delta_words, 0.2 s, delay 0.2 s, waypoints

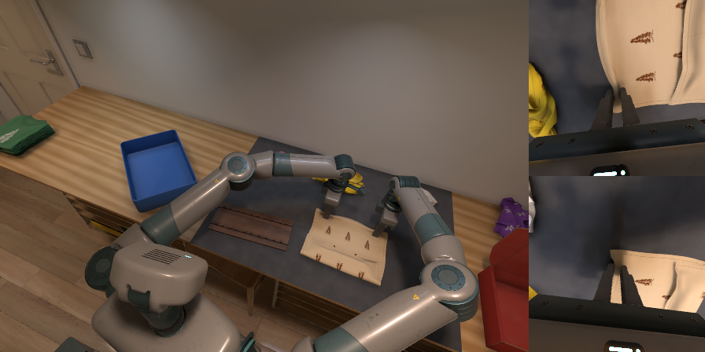R 451 907 556, 0 100 0, -39 0 -92, 15. L 275 907 632, 0 100 0, -39 0 -92, 16. Base. Camera 1820, 3 74 67, 100 -3 0

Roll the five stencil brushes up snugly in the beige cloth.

R left 2 down 2 near 8 tipnear 1 tipleft 1 close 10 L left 4 down 2 near 8 tipaway 0 close 11 B500500500
